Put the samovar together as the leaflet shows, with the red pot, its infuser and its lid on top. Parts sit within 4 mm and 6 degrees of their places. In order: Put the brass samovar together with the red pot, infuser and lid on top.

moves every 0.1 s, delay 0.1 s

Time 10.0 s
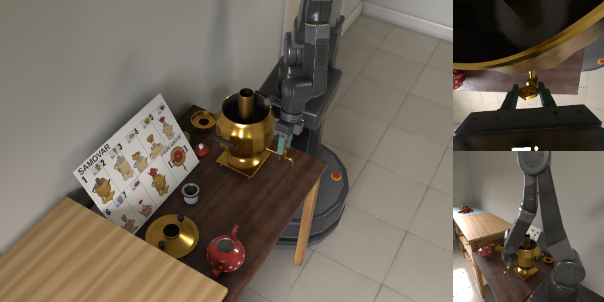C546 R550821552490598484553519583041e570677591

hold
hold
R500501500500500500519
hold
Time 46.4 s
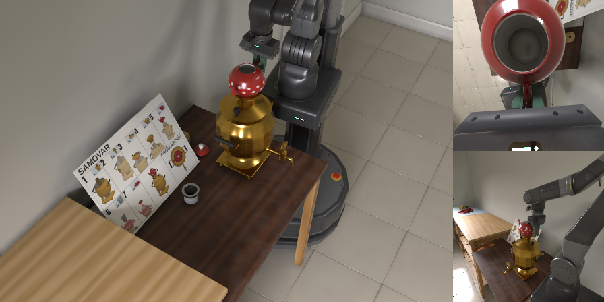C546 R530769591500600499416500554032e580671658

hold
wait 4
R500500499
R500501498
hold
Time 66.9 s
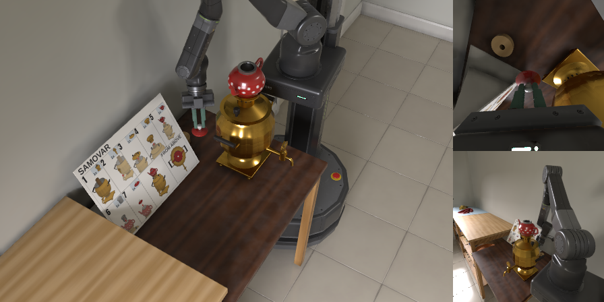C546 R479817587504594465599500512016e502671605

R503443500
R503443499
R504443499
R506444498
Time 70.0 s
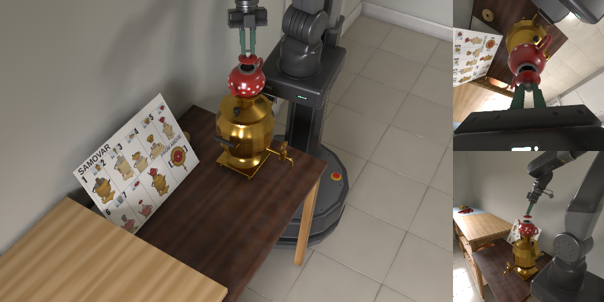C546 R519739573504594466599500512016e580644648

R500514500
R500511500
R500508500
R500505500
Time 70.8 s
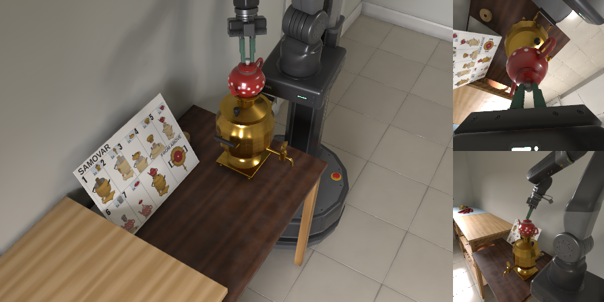C546 R519745573504594466599500512016e578643646

R500501500500500500524
hold
hold
R500501500
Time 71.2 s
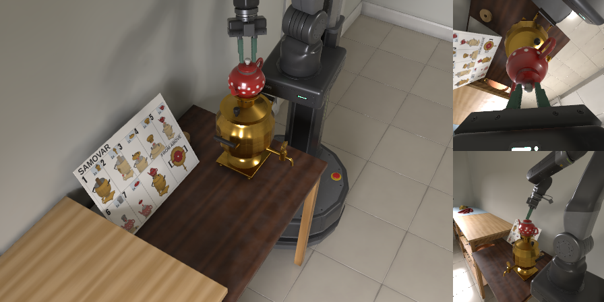C546 R519745573504594466599500512040e578643646

hold
hold
R500491500500500500504
R501481499500500500516
R507471499
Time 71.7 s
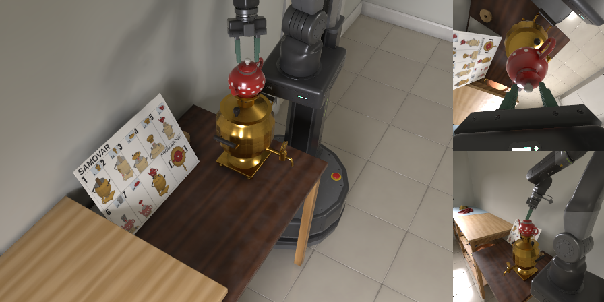C546 R519741573504594466599500512056e579643648

R515466497500500500511
R528471494
R536481492500500500509
R526491495
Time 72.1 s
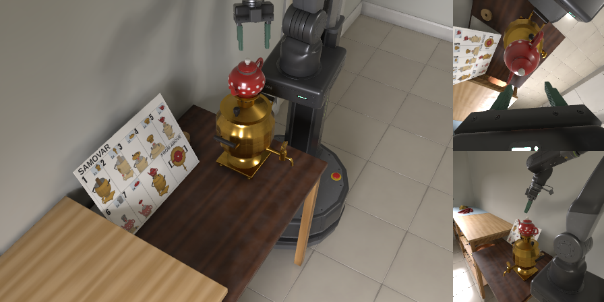C546 R530729571504594466599501512076e583646660

R509497498
hold
hold
hold
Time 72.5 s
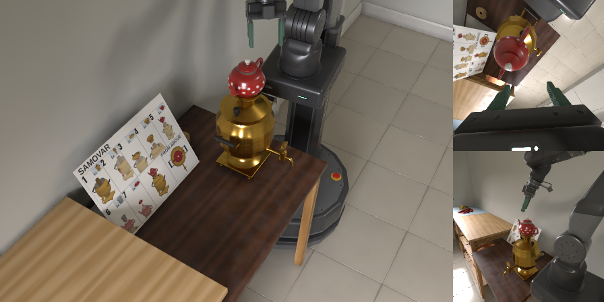C546 R532729571504594466599500512076e583646662

hold
R504497496503500500504
R508493492507500501500
R512487487511500502500
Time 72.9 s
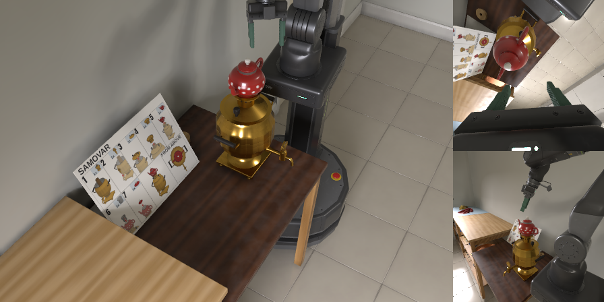C546 R534727569503596472599500512076e580646661

R515483483514500502500
R517481481516500501500
R517482481516500501500
R514485485512500501500
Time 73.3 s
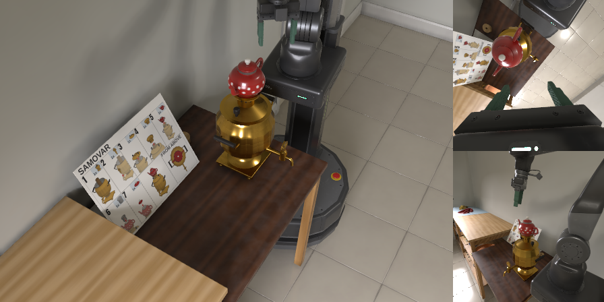C546 R540719562501600492599500512080e572643651

R510490490508500501500
R505494496504500500500
hold
hold
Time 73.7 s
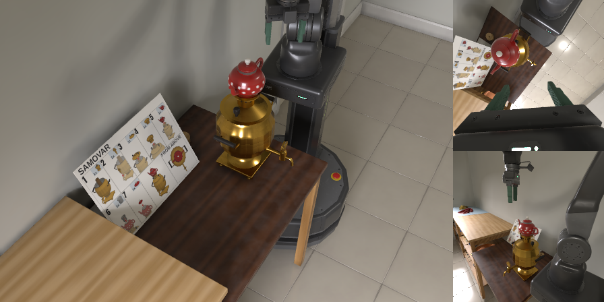C546 R543717559500600500599500512080e571643646

R499501501500500500500
hold
R500500500
hold
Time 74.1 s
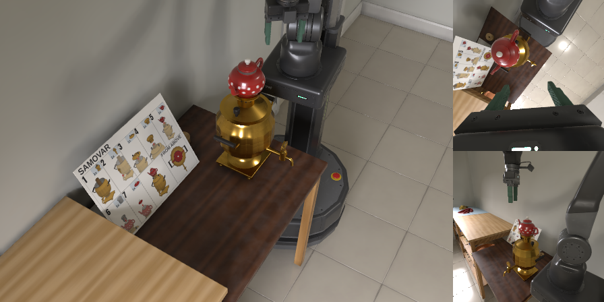C546 R543717559500600500599500512080e571643646

hold
hold
hold
hold
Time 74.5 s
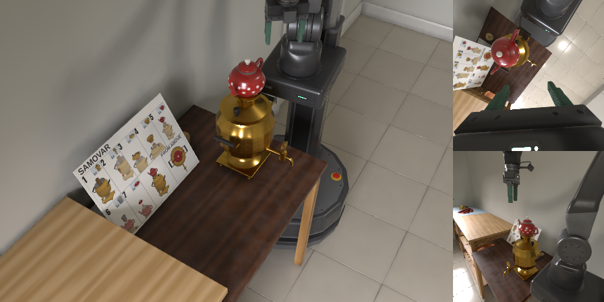C546 R543717559500600500599500512080e571643646

hold
hold
hold
hold
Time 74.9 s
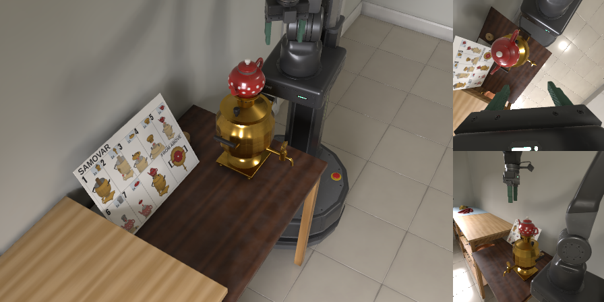C546 R543717559500600500599500512080e571643646

done
